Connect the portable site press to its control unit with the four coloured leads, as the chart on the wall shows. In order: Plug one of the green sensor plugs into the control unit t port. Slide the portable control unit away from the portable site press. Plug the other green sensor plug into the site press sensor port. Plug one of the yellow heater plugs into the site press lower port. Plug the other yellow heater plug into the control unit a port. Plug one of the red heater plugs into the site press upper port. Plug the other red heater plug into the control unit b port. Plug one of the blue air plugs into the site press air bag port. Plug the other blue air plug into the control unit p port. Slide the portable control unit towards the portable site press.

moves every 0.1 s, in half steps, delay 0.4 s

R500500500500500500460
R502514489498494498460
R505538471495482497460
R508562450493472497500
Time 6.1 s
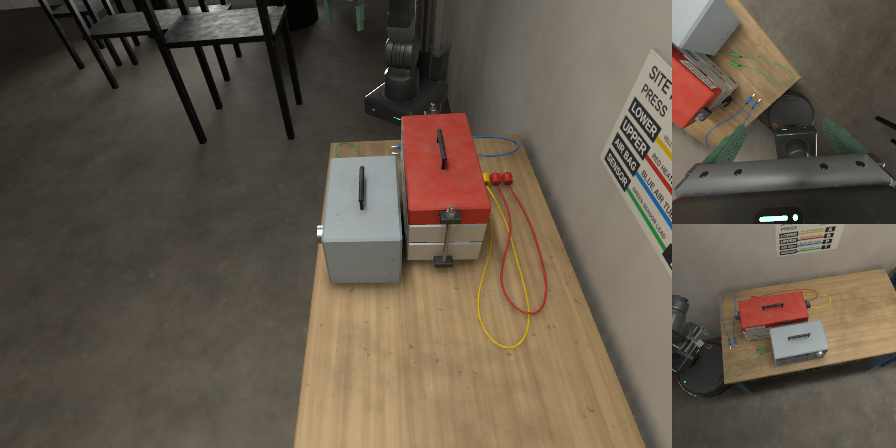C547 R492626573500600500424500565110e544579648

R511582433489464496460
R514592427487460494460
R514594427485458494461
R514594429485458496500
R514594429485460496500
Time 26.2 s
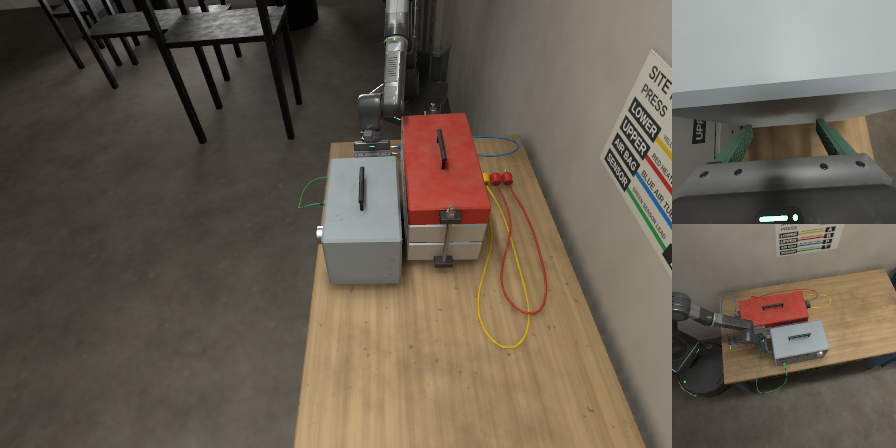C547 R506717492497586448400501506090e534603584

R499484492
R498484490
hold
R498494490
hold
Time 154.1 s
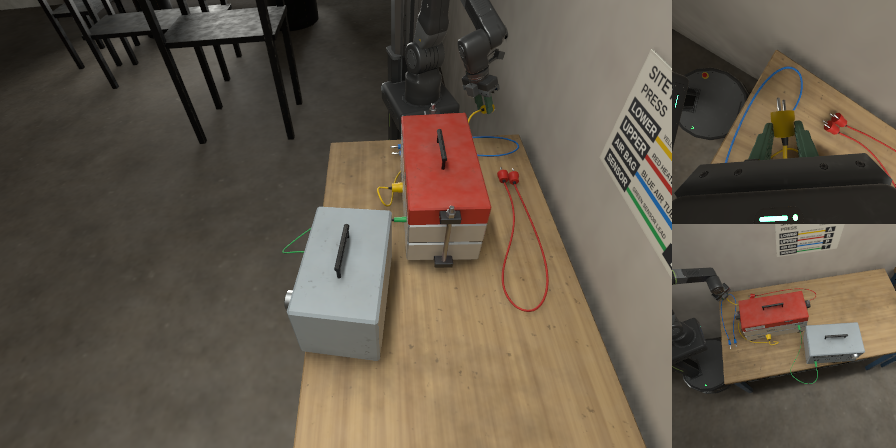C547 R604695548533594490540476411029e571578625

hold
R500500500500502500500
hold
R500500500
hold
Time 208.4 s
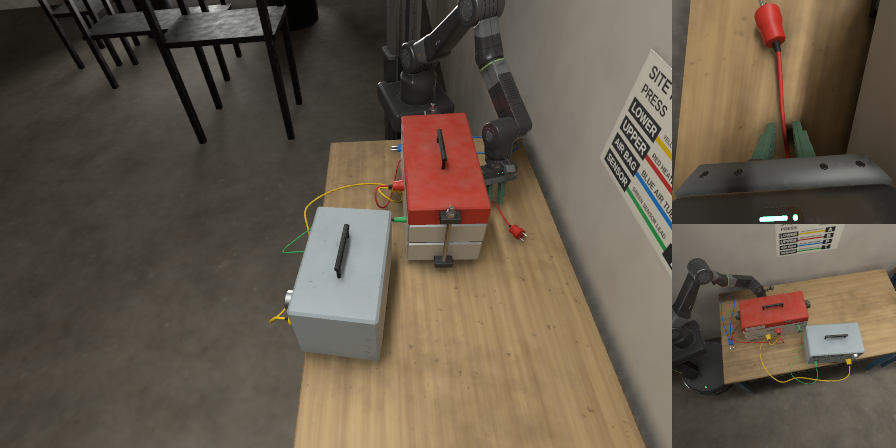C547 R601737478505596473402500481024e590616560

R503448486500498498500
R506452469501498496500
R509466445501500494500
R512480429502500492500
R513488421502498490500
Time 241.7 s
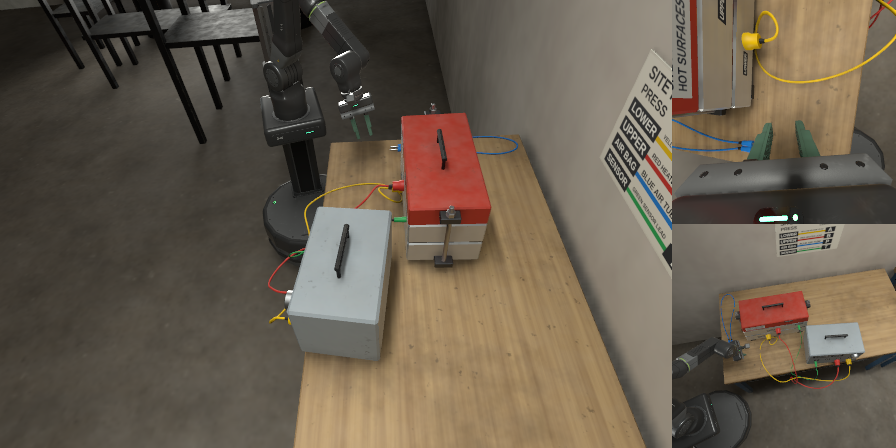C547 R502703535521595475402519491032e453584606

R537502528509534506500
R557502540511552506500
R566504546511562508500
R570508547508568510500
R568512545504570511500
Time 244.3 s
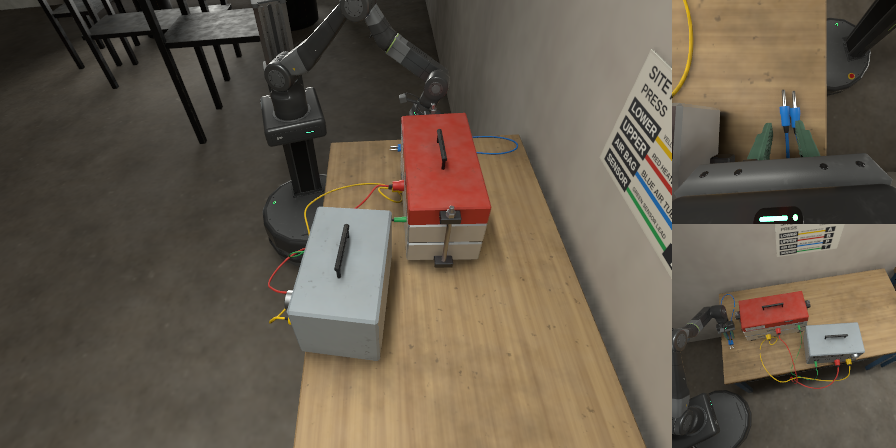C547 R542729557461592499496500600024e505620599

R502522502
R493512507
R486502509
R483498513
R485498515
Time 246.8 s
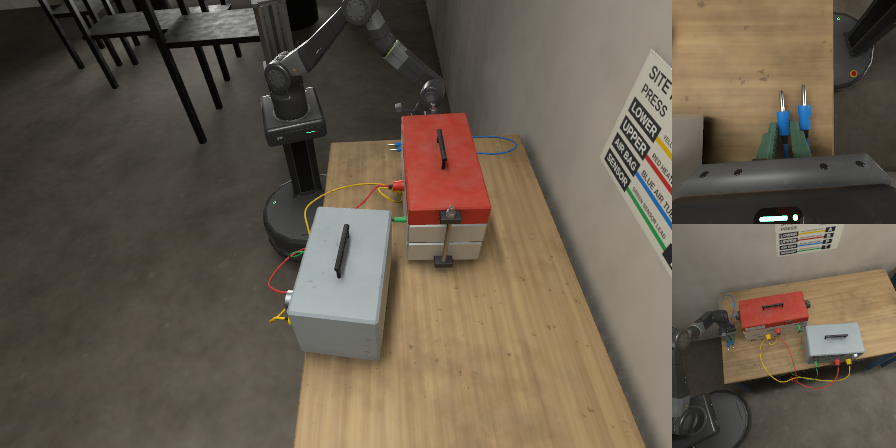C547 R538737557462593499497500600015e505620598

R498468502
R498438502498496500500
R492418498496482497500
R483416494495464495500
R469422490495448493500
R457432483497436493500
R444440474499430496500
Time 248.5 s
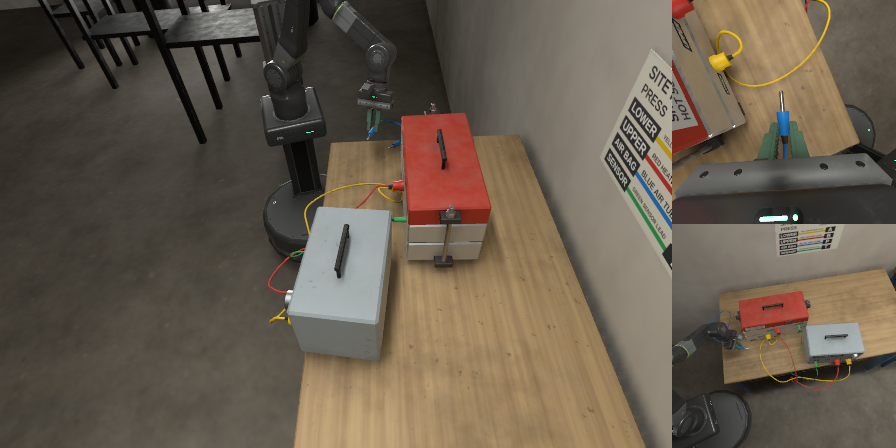C547 R506699535488596473404495526015e463588604

R468470387494430507500
R475470385490432508500
R479470383486432509500
R487472385482432509500
R492472388482432509500
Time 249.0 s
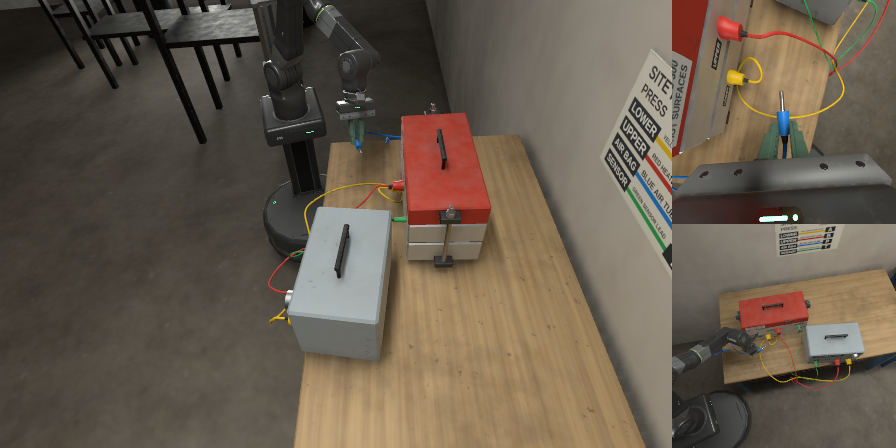C547 R494691507499595469408488463015e456589594

R501476396480434508500
R509482406478434510500
R518488420478432508500
R530500435480434506500
R548520453485450505500
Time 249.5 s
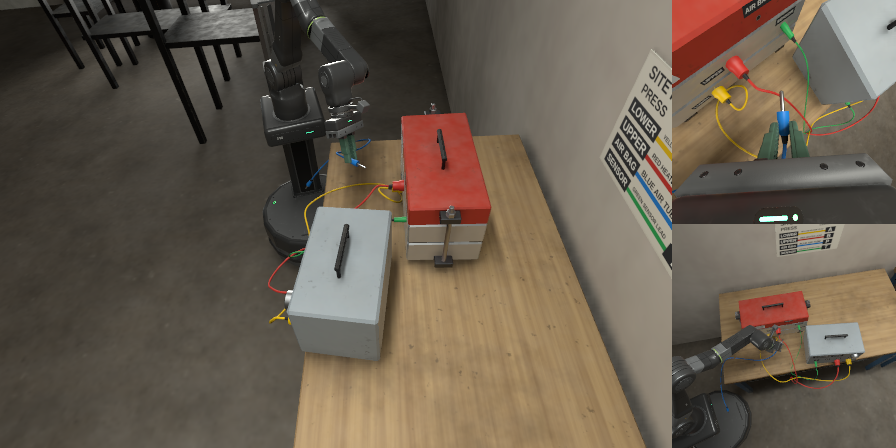C547 R491684476514591460447473420015e455595580

R568538469491468502500
R573536482496484501500
R563524490
R535510497
hold
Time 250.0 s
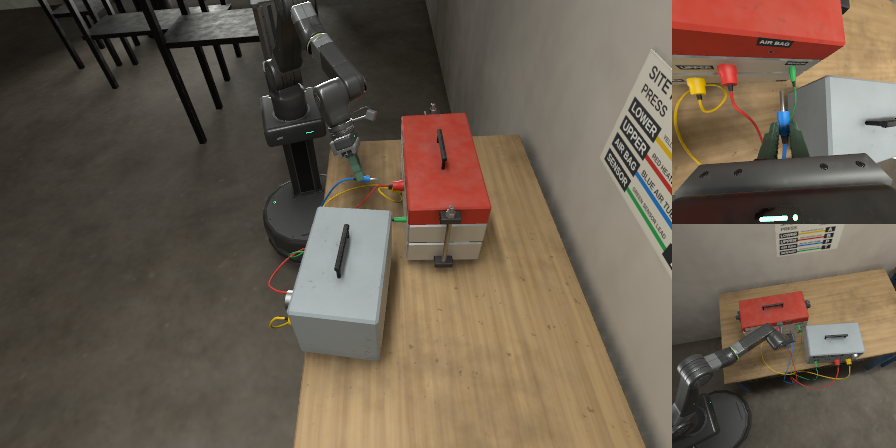C547 R501688459530586458493458409015e459605567

R497498504
hold
hold
hold
hold
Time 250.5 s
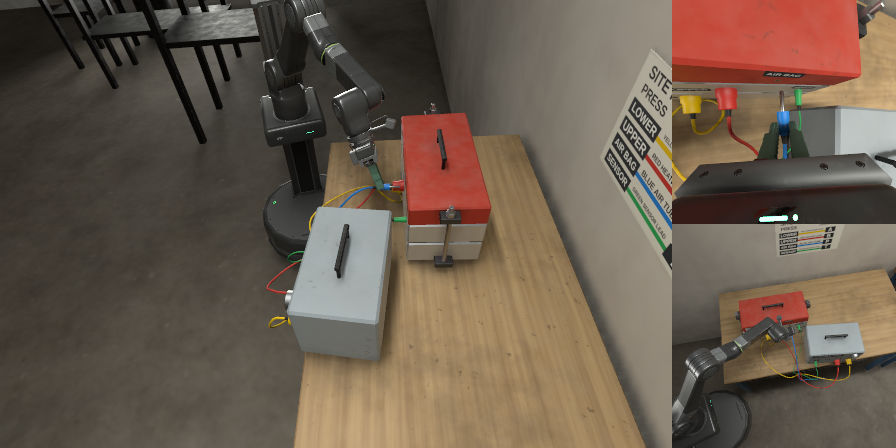C547 R510691458531585458495458410015e464609565

hold
hold
hold
hold
hold
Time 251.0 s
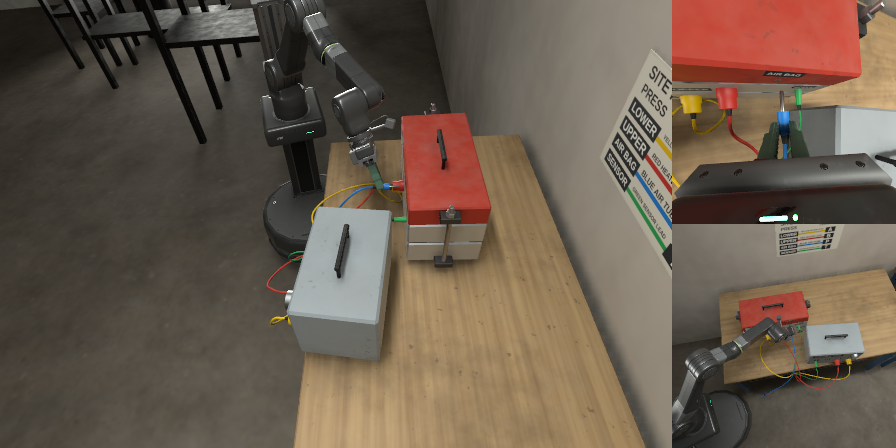C547 R510691458531585458495458410015e464609565

hold
hold
hold
hold
hold
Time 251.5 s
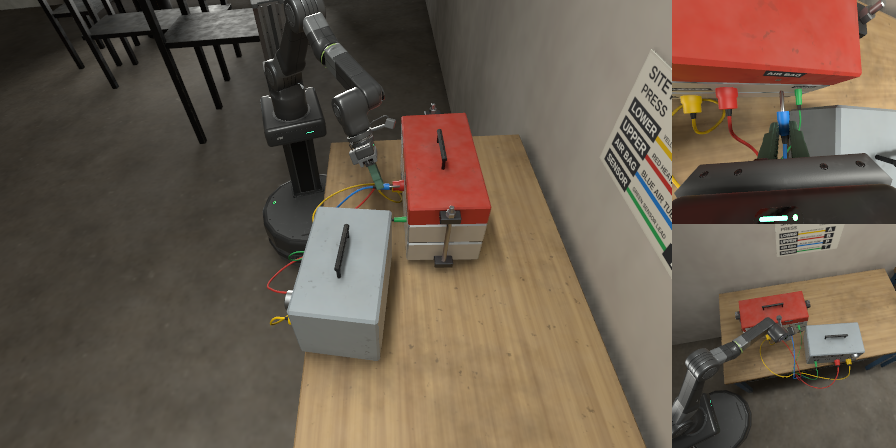C547 R510691458531585458495458410015e464609565

hold
hold
hold
hold
hold
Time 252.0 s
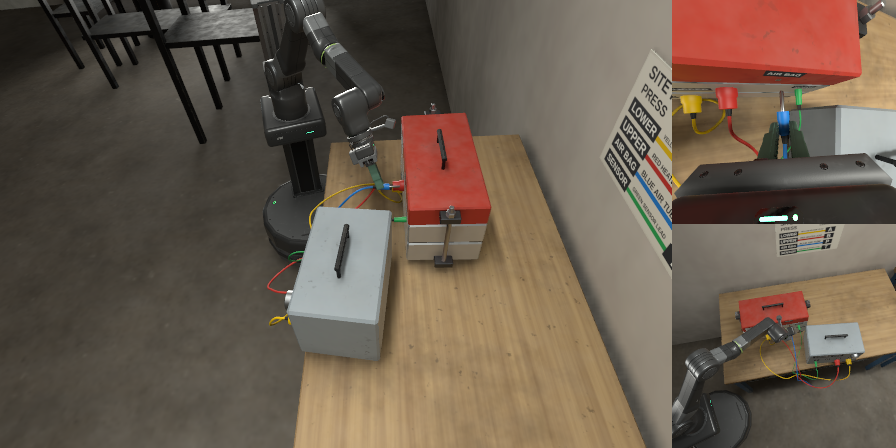C547 R510691458531585458495458410015e464609565

hold
hold
hold
hold
hold
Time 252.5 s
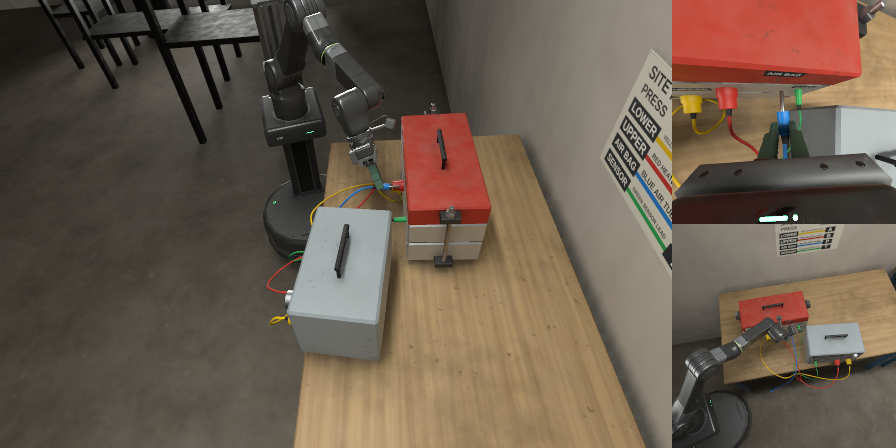C547 R510691458531585458495458410015e464609565

hold
hold
hold
hold
hold
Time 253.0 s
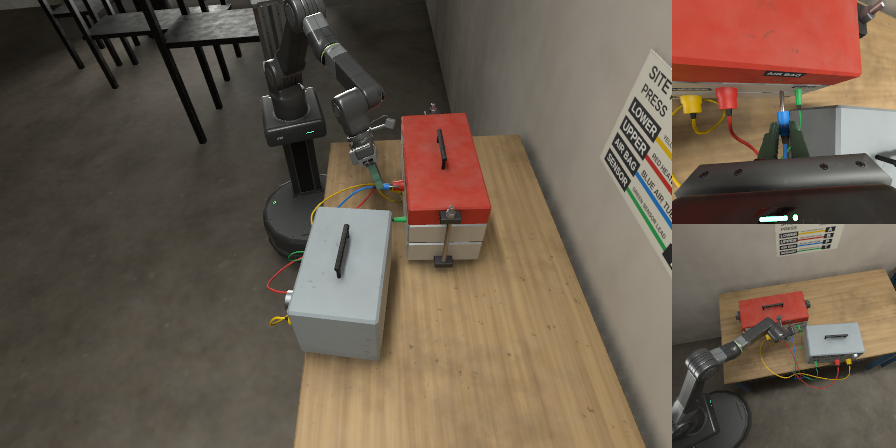C547 R510691458531585458495458410015e464609565

hold
hold
hold
hold
hold
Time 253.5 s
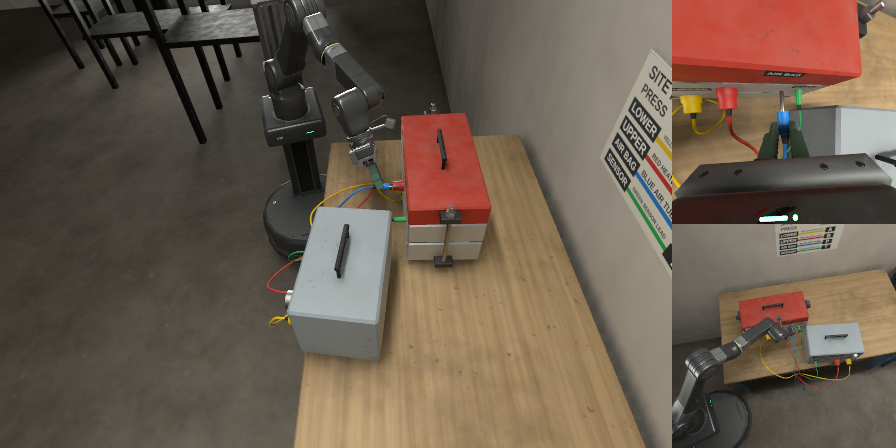C547 R510691458531585458495458410015e464609565

hold
hold
hold
hold
hold
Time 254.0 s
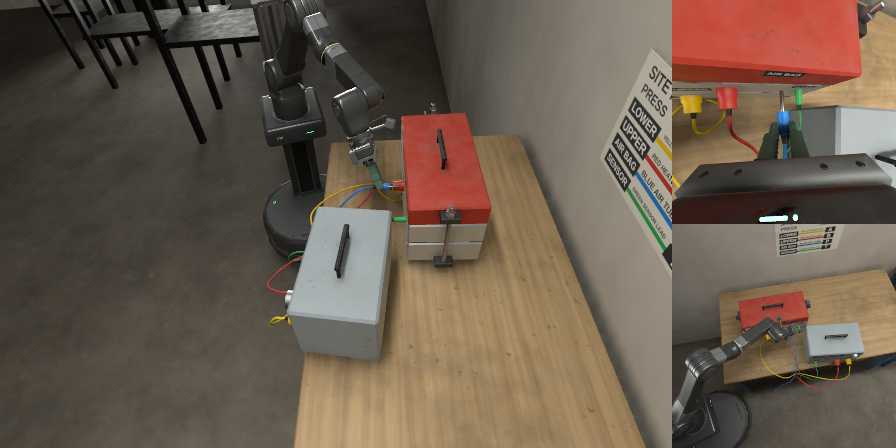C547 R510691458531585458495458410015e464609565

hold
hold
hold
hold
hold
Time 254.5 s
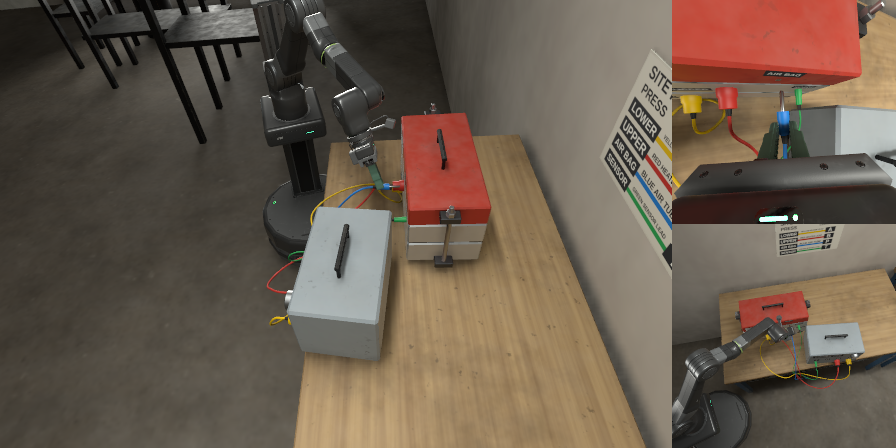C547 R510691458531585458495458410015e464609565

hold
hold
hold
hold
hold
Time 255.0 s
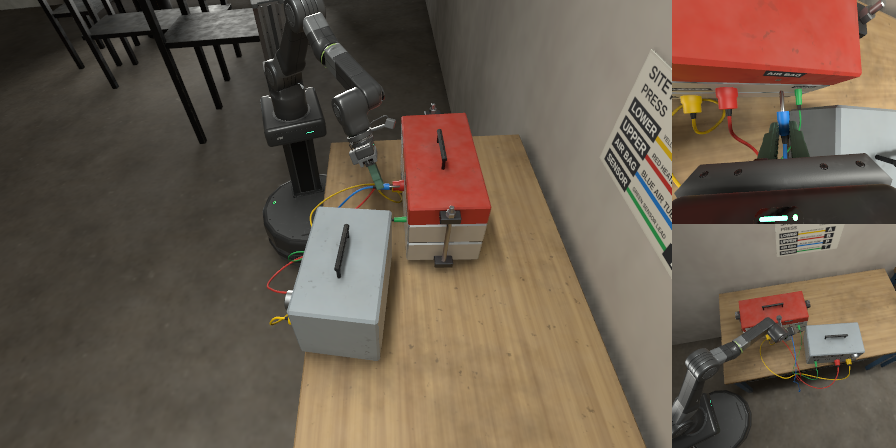C547 R510691458531585458495458410015e464609565

hold
hold
hold
hold
hold
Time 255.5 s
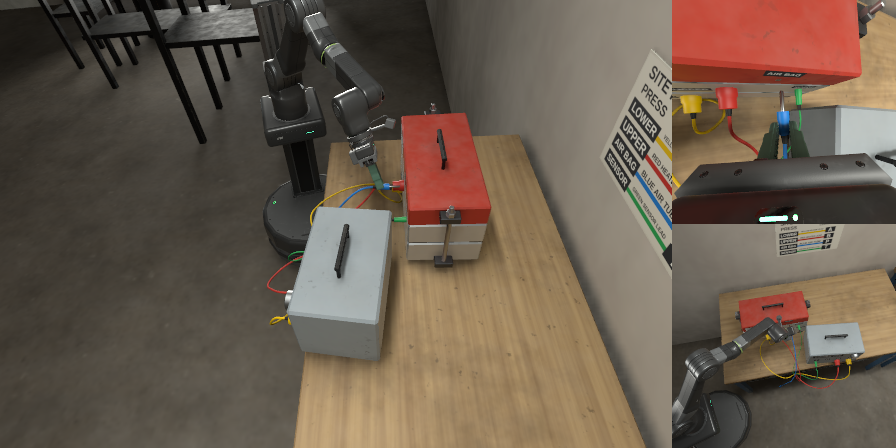C547 R510691458531585458495458410015e464609565

hold
hold
hold
hold
hold
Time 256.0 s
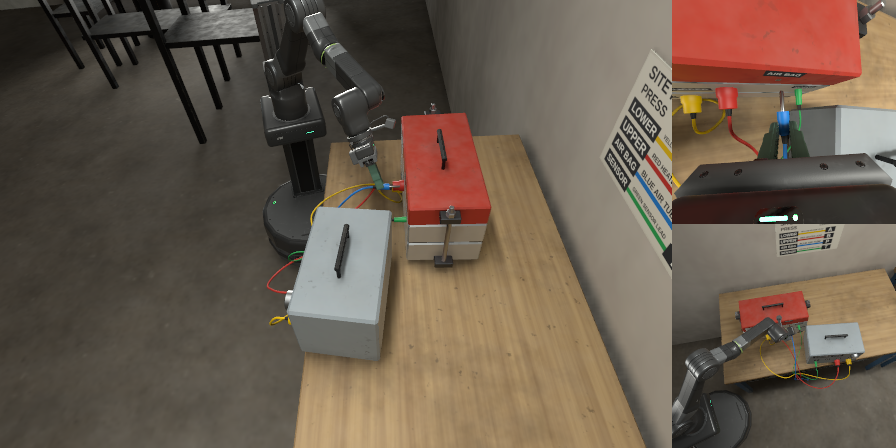C547 R510691458531585458495458410015e464609565

hold
hold
hold
hold
hold
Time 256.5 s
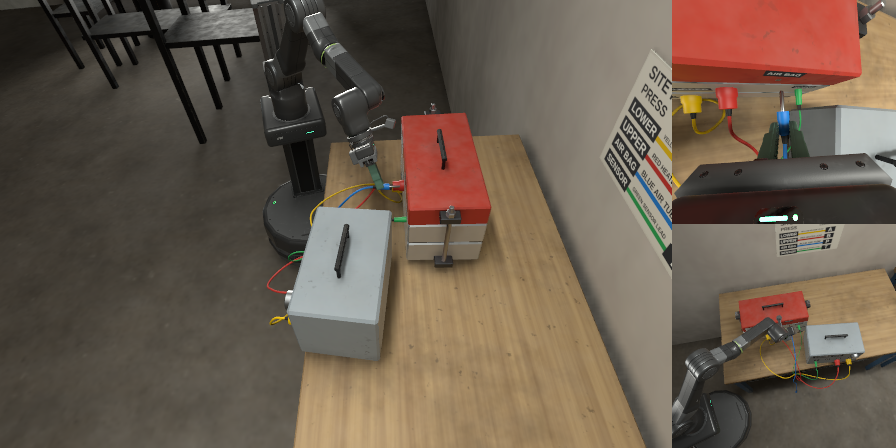C547 R510691458531585458495458410015e464609565

hold
hold
hold
hold
hold
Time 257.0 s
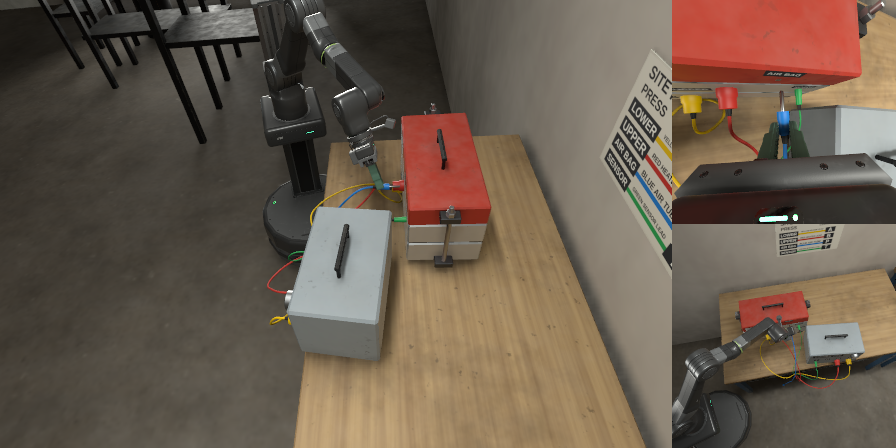C547 R510691458531585458495458410015e464609565

hold
hold
hold
hold
R502498502
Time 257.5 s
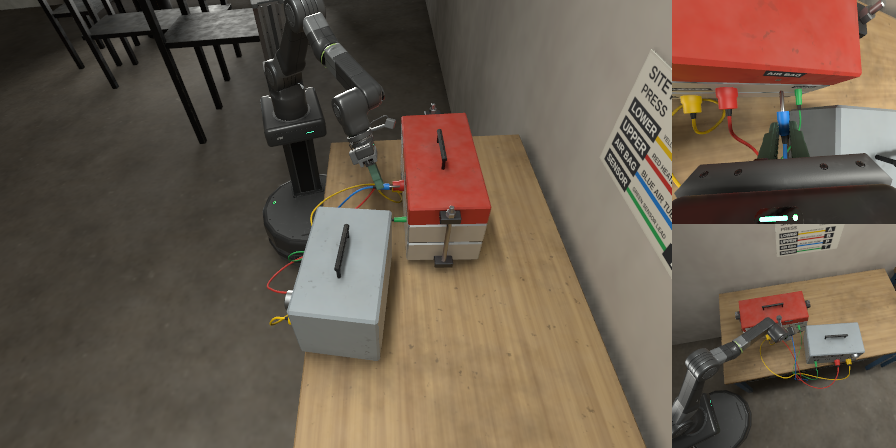C547 R510691458531585458495458410015e464609565

R506498501
R510498502
R511498504
R509496504
R507496504
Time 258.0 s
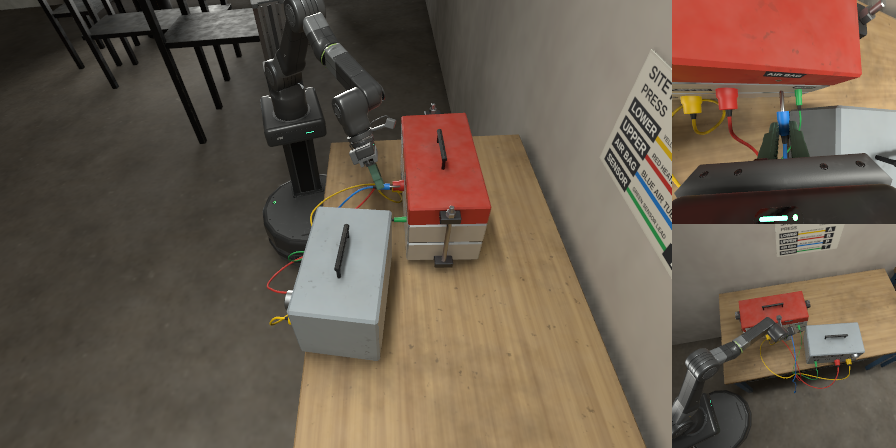C547 R511692458531585458495458410015e464609565

R508496502
R508498502
R508498502
R508498502
R510498500
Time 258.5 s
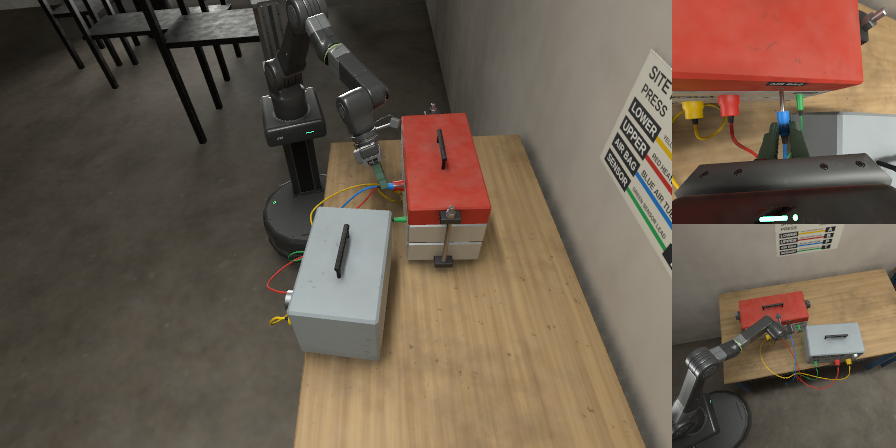C547 R514691458531585458495458410015e465610565

R506498501
R502498500
R500496502
hold
hold
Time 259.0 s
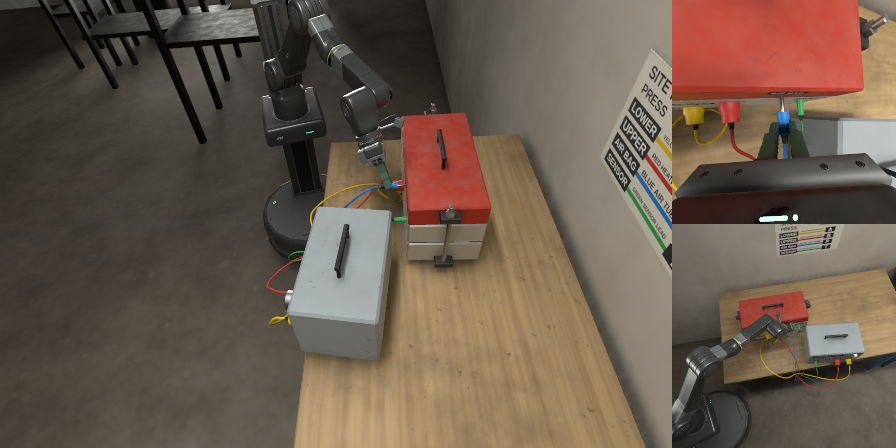C547 R516692458531586458495458409015e467611564

R504498501
R510498500
R518496500
R524498501
R529498500
